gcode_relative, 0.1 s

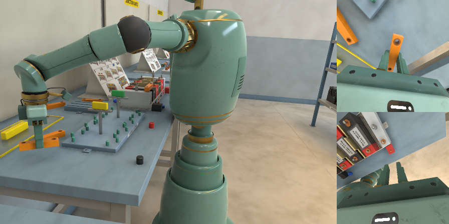R 327 -377 231, -1 0 -100, -1 -100 0, 20. L 308 661 59, 1 1 -100, -77 64 0, 21. Base. Camera -305 1166 397, 36 -88 -30, -92 -40 5

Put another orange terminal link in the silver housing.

T2 G91 G1 X6.9 Y-23.5 Z3.7 A-0.2 B0.0 C1.9 S10.0
